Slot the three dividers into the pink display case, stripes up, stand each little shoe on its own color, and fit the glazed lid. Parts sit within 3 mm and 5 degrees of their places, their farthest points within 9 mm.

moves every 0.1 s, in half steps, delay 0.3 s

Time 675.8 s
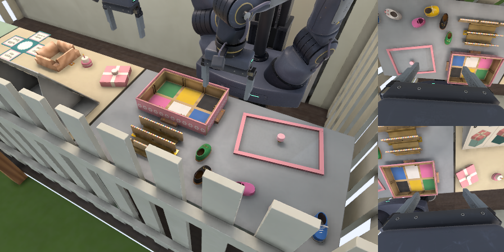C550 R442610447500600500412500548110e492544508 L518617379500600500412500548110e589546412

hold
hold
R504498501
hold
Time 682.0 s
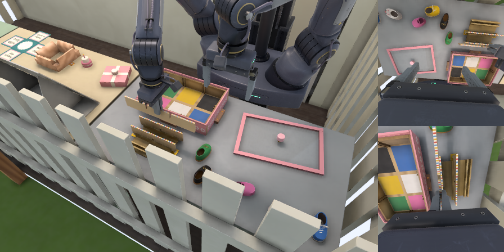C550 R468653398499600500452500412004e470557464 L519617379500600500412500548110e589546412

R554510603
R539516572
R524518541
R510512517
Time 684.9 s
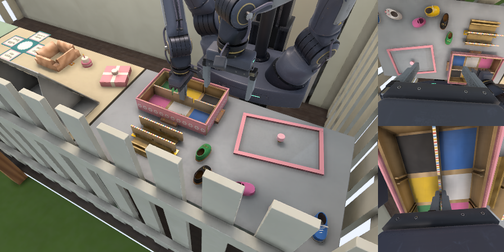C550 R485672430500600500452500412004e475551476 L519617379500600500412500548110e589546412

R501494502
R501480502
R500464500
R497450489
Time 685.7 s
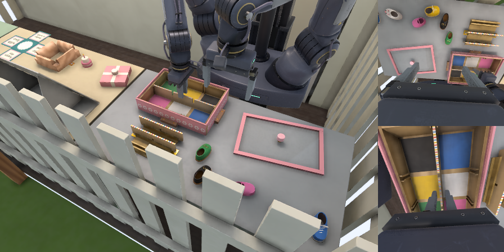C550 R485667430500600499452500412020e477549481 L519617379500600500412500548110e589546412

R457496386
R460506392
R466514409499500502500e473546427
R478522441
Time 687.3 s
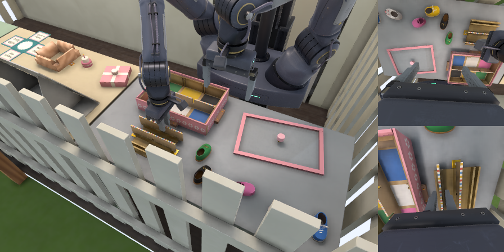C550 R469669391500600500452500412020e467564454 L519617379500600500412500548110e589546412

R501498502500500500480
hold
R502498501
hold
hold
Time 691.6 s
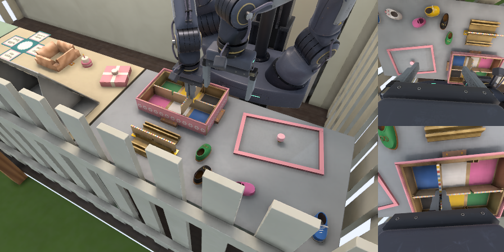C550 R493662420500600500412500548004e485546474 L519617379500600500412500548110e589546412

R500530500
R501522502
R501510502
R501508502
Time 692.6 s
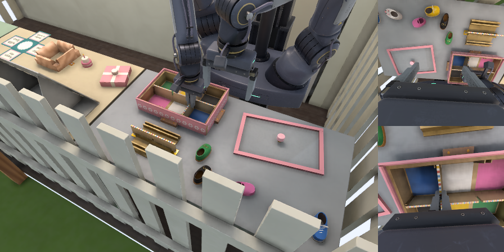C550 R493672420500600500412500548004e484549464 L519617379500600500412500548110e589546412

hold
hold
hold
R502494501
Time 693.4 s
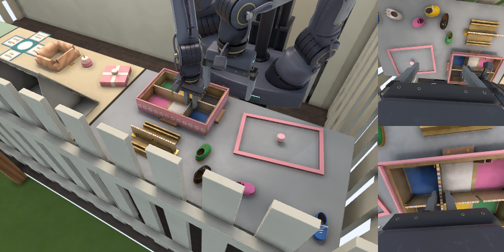C550 R493672420499600500412500548020e485549464 L519617379500600500412500548110e589546412

R484450475500472500500
R469468459500452500500
R459484444500438500500
R456492437502430501500
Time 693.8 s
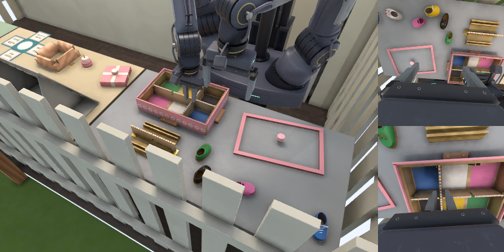C550 R492662419499600500409500542020e485547472 L519617379500600500412500548110e589546412

R453496434502424501500
R453498436500424500500
R451498434498422499500
R455498435498424501500
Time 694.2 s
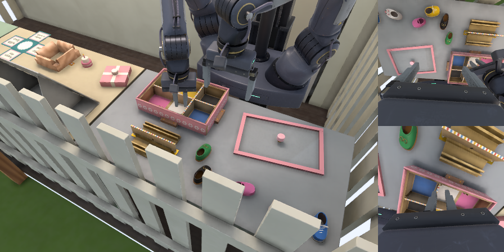C550 R483659406500600501400500497020e480550468 L519617379500600500412500548110e589546412

R453498434499424502500
R454500437500426500500
R461508444500436500500
R468518457499448502500
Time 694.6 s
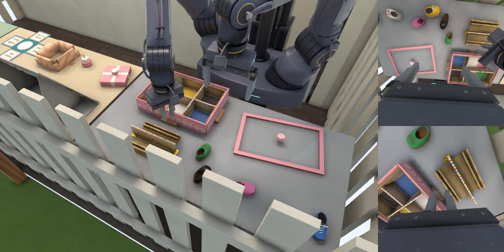C550 R473659394500600500414500449020e473557459 L519617379500600500412500548110e589546412

R484524475498470501500
R494524490498488499500
R500514500
R500504500499500502500
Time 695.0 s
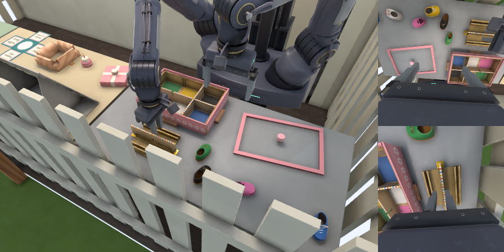C550 R464661382500600501447501415020e467566451 L519617379500600500412500548110e589546412

R502498501
hold
R501502502
R500514500
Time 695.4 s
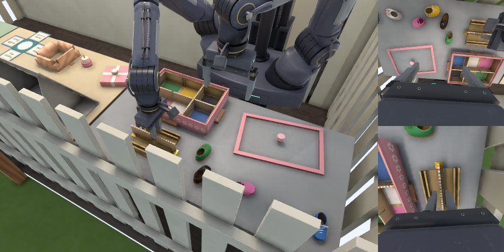C550 R463664380500600500452500412020e466568449 L519617379500600500412500548110e589546412

R500528500500498500500
R502536501
R501534502
R501518502
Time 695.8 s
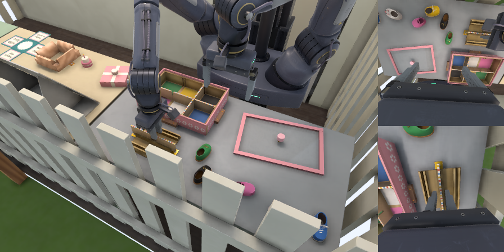C550 R463666380499600500452500412020e466569449 L519617379500600500412500548110e589546412

R501506502
hold
R502498501500500500480
hold
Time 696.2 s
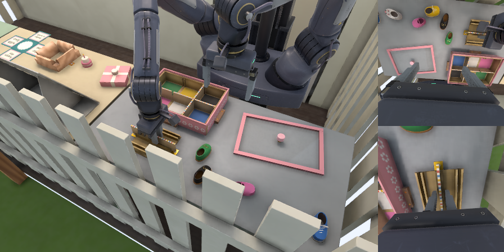C550 R463672380500600500452500412020e465572447 L519617379500600500412500548110e589546412

hold
hold
hold
hold
hold
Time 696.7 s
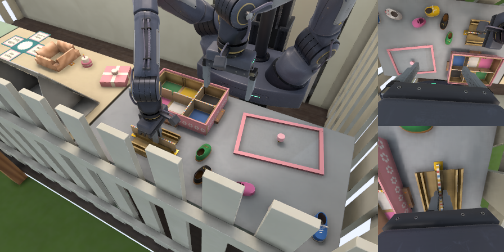C550 R463672380500600500452500412005e465572446 L519617379500600500412500548110e589546412

hold
R501482502
R501464502
R502438501
R501422502500502500500
R504430516500512500500e507474531
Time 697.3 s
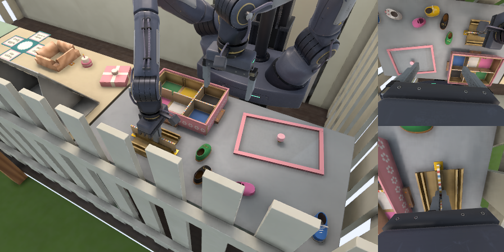C550 R463671380500600500452500412004e465571447 L519617379500600500412500548110e589546412

R506450533500528500500
R510472556500548500500
R513486576501564498500
R514494588501574498500
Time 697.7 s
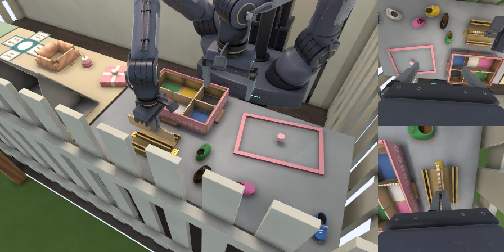C550 R464657381500600500449499414004e467565453 L519617379500600500412500548110e589546412

R516498591500578500500
R516500589500578500500
R516500591502580501500
R516500591502580499500
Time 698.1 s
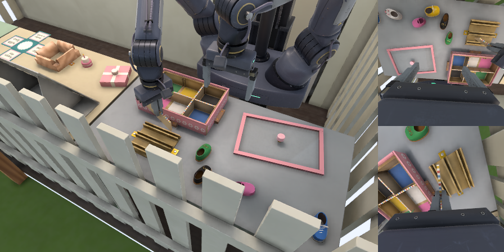C550 R466653394500600500421500438004e471556465 L519617379500600500412500548110e589546412

R516500589501576498500
R514504582500570500500
R512510571500562500500
R510516550500544500500
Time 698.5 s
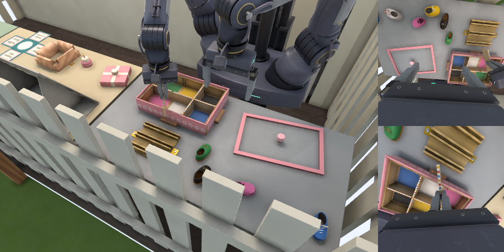C550 R469654413500600500400500494004e478549479 L519617379500600500412500548110e589546412

R507518529502524501500
R503510511502510501500
R501502502
hold
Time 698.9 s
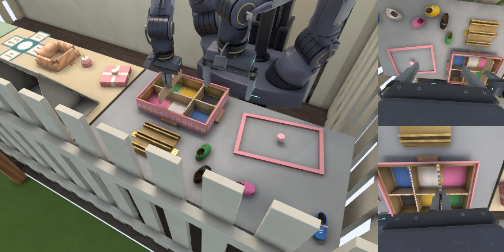C550 R472656430500600499410500544004e482546489 L519617379500600500412500548110e589546412

hold
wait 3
R502506501
R502514501
R502520501
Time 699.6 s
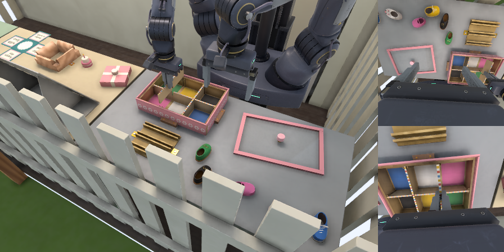C550 R472658431500600500412500548004e482546489 L519617379500600500412500548110e589546412

R501522502
R501534502
R502542501
R502544501
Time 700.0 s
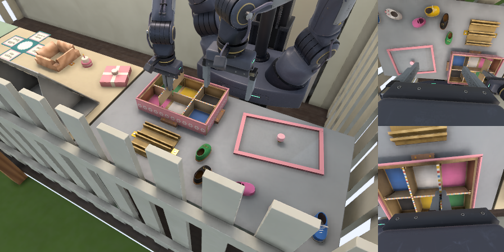C550 R472661431500600500412500548004e481546486 L519617379500600500412500548110e589546412

R502540501
R501530502
R501520502
R502510501
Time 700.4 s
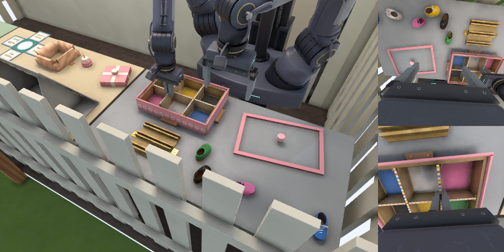C550 R472669431500600500412500548004e478548480 L519617379500600500412500548110e589546412

R502508501
hold
hold
R502504501 L509504490500498500460
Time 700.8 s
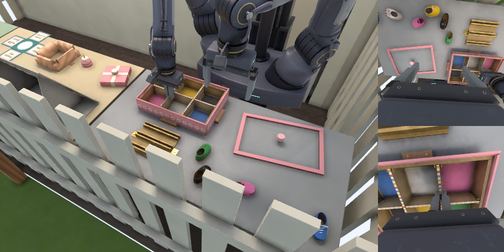C550 R472672431500600500412500548004e477550476 L519617379500600500412500548110e589546412

R502502501500500500516 L521512476500498500460
L541526455500496500460
R502498501 L556536436499494502500
R502484501 L568544421499492502460
R499460502498500499500 L573546416500492500470
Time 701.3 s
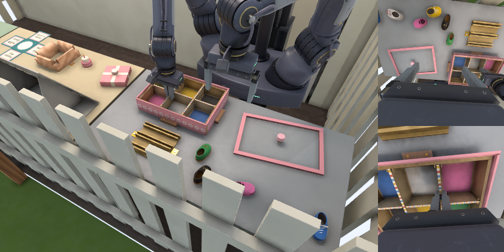C550 R472672431500600500412500548004e477550476 L520619376500600500412500547110e589547411

R494432507 L573548416500492500500
R484414514 L572550415498492499500
R463416532 L574550414498492499500
R440432548 L573548416500492500500
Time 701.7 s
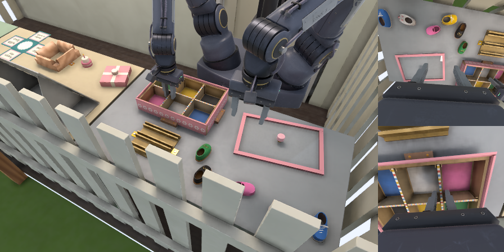C550 R472670431500600500412500548020e478548480 L532626362500600500410500543065e594548406

R425450559 L572550415500492500500
R422466562 L570548415498492499500
R417472565 L572548415498492499500
R415472565 L572548415500492500500
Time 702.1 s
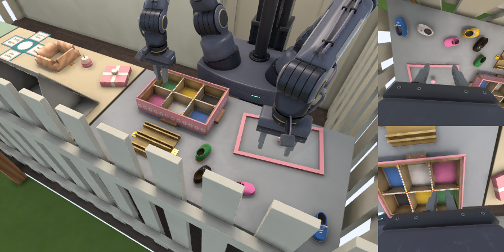C550 R466654436500600499412500548020e485545497 L547637343500600500407500538056e596552398

R417474565 L572550415500492500500
R416474567 L572554415498492499500
R417474565 L563560425498492501500
R422474562 L553562439498494501500
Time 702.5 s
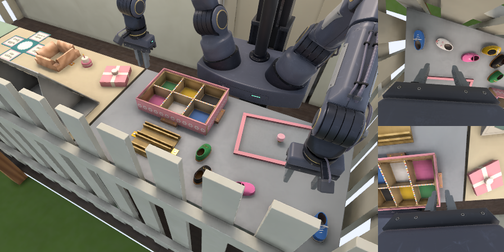C550 R447645451500600499412501548020e488545503 L564649322500600501405500531056e596561387

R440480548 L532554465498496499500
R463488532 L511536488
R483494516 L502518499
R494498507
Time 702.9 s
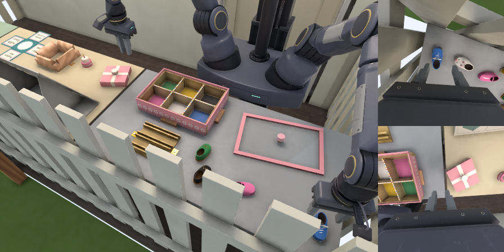C550 R429640465500600499412501548020e488545503 L577663306500600501403500526056e598573375

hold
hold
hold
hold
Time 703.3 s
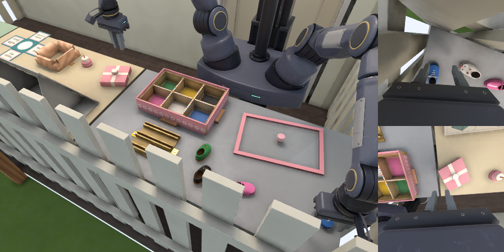C550 R424638469500600499412501548020e486545502 L579668304500600500403500525056e598576373

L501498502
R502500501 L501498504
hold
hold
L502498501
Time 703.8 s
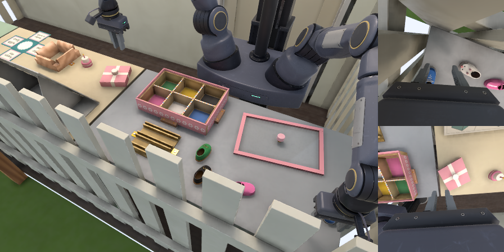C550 R424638469500600500412500548020e486545502 L579668304500600500403500525056e598576373

hold
L506498508
L516498519500502500500
L531496533500504500500
L547496549500506500500
L549496550500506500500
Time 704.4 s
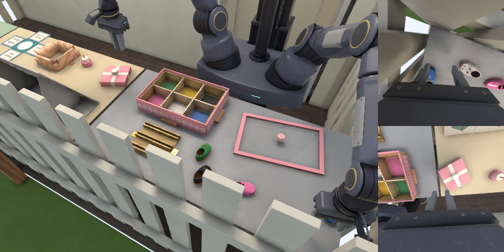C550 R424638469500600500412500548020e486545502 L579668305500600500403500525056e598575373

L539500539
L523502524500502500500
hold
hold
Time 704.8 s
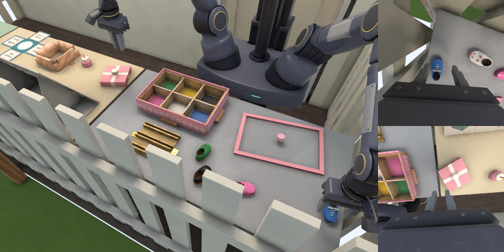C550 R424638469500600500412500548020e486545502 L587667313500600500404500529056e604568379

hold
hold
L500510500500498500500
L502522501
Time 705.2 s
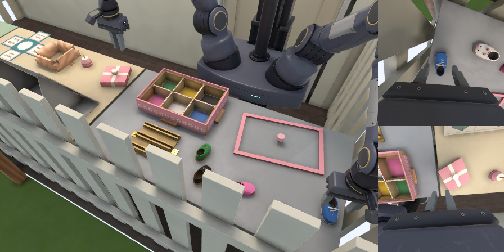C550 R424638469500600500412500548020e486545502 L590668316500600500405500530056e606566380

L502538501500498500500
L501550502
L501544502
L501530502
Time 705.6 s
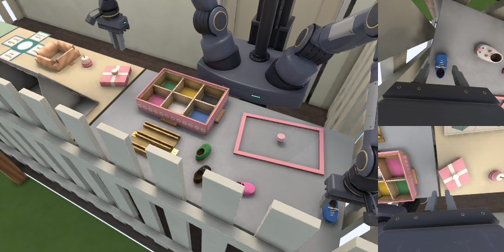C550 R424638469500600500412500548020e486545502 L590671316500600500404500529056e606568379

L499514502
L499504502
hold
L502498501500500500479
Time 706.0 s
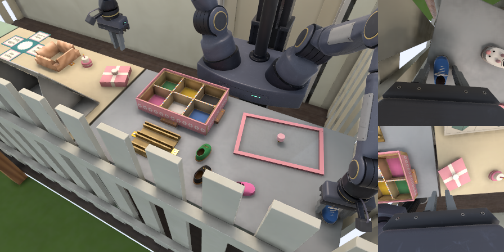C550 R424638469500600500412500548020e486545502 L590679316500600500404500529056e605572376

hold
hold
hold
hold
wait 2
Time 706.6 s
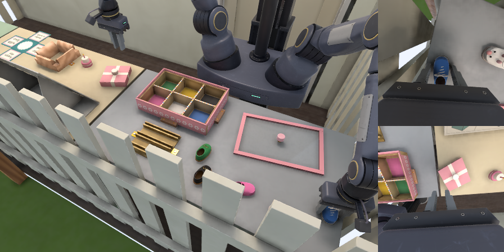C550 R424638469500600500412500548020e486545502 L590680316500600500404500529043e605572375

hold
L499482502
L499460502499500502500
L499434504499502502500
L493420511500508500500
L476426529500528500500
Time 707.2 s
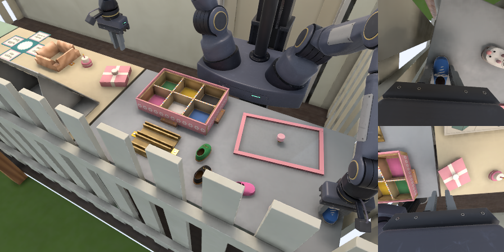C550 R424638469500600500412500548020e486545502 L590679316500600500404500529039e605571376

L454444550502550501500
L437470568500568500500
L427488576500578500500
L423494581500584500500
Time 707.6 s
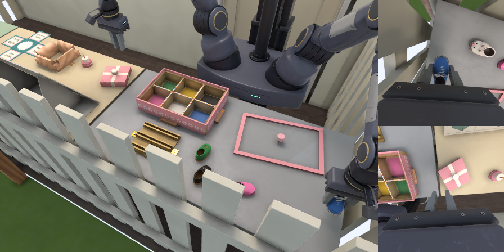C550 R424638469500600500412500548020e486545502 L588664318499600500407500537039e606564383

L423496581500584500500
L423498581500582500500
L421498583500584500500
L423496581500582500500
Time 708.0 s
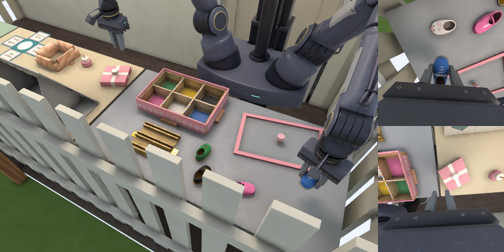C550 R424638469500600500412500548020e486545502 L575660332500600500435500576039e607557390

L426496580502580501500
L423496581502582501500
L423498581500584500500
L423498581499582502500
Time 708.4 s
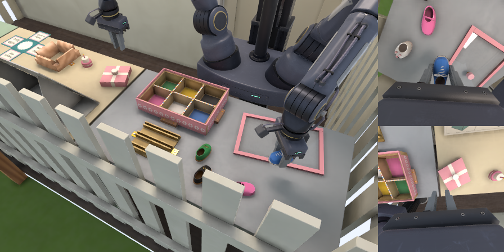C550 R424638469500600500412500548020e486545502 L556659352500600499500501600039e604555394

L425498582499582502500
L423496583500584500500
L426496580500582500500
L426496580502582501500
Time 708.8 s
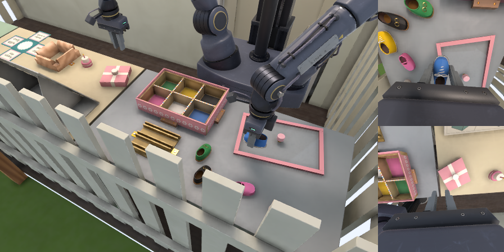C550 R424638469500600500412500548020e486545501 L539659369500600500558500582039e599555394

L426496580502582501500
L423498581499582502500
L424498579499582502500
L434502570499572502500
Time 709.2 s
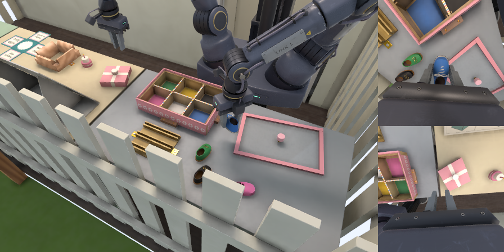C550 R424638469500600500412500548020e486545502 L525658384500600500592500539039e589557392

L443510560499562502500
L462516544500544500500
L479518524500524500500
L494512509
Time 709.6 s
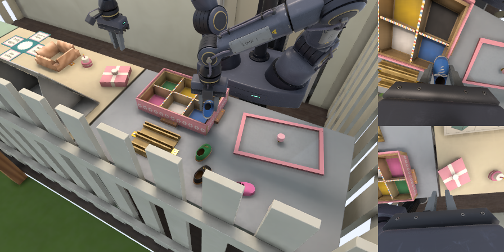C550 R423638469500600500412500548020e486545502 L508658402500600500598500479039e575562392

L501504502
hold
hold
hold
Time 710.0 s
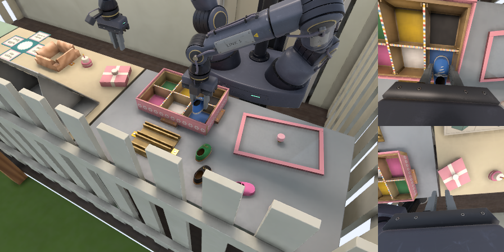C550 R424638469500600500412500548020e486545502 L501662410500600500588500452039e568566392

hold
hold
L504498499
hold
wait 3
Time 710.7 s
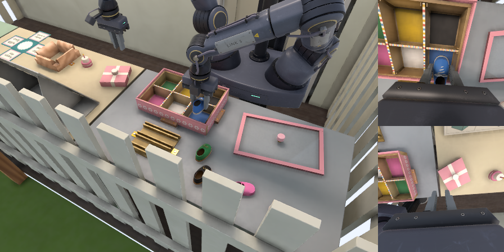C550 R424638469500600500412500548020e486545502 L501662409500600500588500453039e568566392

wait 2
L501510502500502500500
L499522502
L499538502
L502550501
L504554501
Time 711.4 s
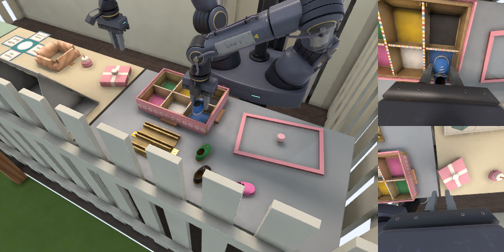C550 R424638469500600500412500548020e486545502 L501663410500600500588500452039e568566391

L502548501
L502534501
L502520501499500502511
hold
